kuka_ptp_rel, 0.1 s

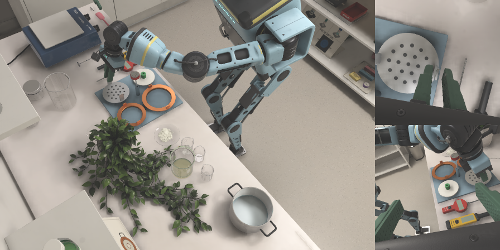R joints 92 41 -29 79 -58 99 -47, 534 -223 1157, -12 89 -44, 99 9 -8, 110. L joints 105 -7 -64 50 -131 94 59, 657 -25 970, 31 4 -95, 17 -98 1, 16. Torso joints 420. Camera 815 905 2022, -27 -47 -84, -89 45 4

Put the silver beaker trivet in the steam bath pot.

; hold
